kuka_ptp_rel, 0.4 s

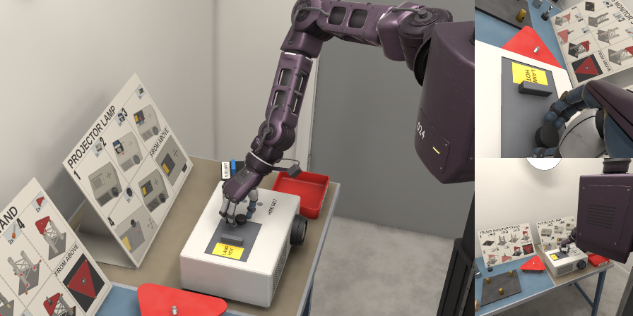R joints 68 68 -128 105 -18 -20 100, 377 -281 926, 1 1 -100, 92 39 1, 30, tips 13 18 105, 20 61 105, 5 60 106, -8 34 56, -18 33 50. Torso joints 874. Base. Camera 641 911 1926, -17 -81 -57, -98 19 2

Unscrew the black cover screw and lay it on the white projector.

PTP_REL {A1 -9.69, A2 -6.41, A3 11.46, A4 7.29, A5 19.23, A6 -40.18, A7 20.84}
GRIP(30.1)
